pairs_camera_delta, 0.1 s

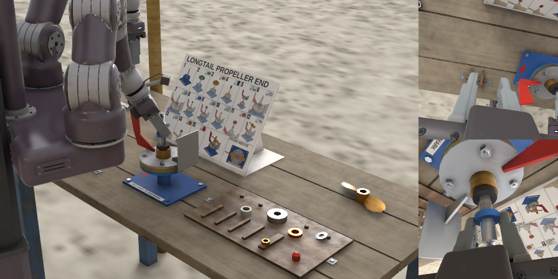R -131 -29 1898, 49 72 48, -25 -41 87, 34. L -243 -250 2058, 0 91 42, 71 30 -64, 30. Base. Camera 945, 0 -91 -42

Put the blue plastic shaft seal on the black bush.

R: position x=+1 y=+21 z=+9 rotation rx=-0.2 ry=-0.2 rz=+0.3 grip=-10 | L: position x=+0 y=+0 z=+1 rotation rx=-0.1 ry=+0.0 rz=+0.0 | base forward=+0 left=+0 turn_left=+0.0
